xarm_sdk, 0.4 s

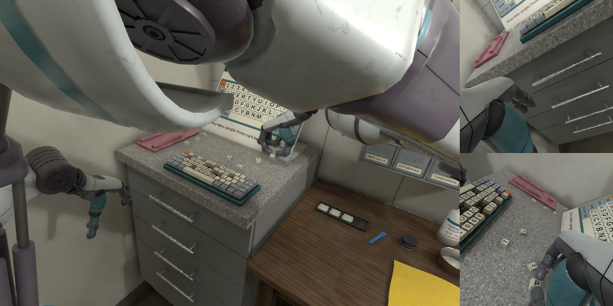R 647 -193 915, -3 -8 -100, 37 93 -9, 3, tips 24 40 133, 27 73 135, 8 54 90. L 293 200 783, 2 2 -100, -100 1 -2, 119, tips 22 14 152, 30 -130 154, 6 -130 154. Base. Camera -162 -305 1332, 84 28 -47, 35 -93 7
right.set_servo_cartesian([646.9, -193.1, 914.7, -174.8, 0.0, 158.4])
right.set_gripper_position(21)
right.move_thumb(24.1, 40.2, 133.2)
right.move_index(26.8, 73.0, 135.4)
right.move_middle(8.1, 54.0, 90.3)
left.set_servo_cartesian([293.2, 199.8, 782.5, -179.0, 1.1, -90.8])
left.set_gripper_position(850)
left.move_thumb(21.5, 13.8, 151.9)
left.move_index(29.9, -129.6, 153.6)
left.move_middle(5.8, -130.1, 154.5)
base.move(0.0, 0.0, 0.0)

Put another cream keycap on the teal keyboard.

right.set_servo_cartesian([586.7, -162.5, 919.6, -174.6, -0.1, 127.5])
right.set_gripper_position(14)
right.move_thumb(24.2, 41.3, 133.4)
right.move_index(26.8, 72.7, 135.4)
right.move_middle(8.1, 53.9, 91.0)
left.set_servo_cartesian([292.2, 199.7, 782.3, -179.0, 1.2, -90.8])
left.move_thumb(21.4, 13.5, 151.9)
base.move(-0.1, 0.0, 0.0)
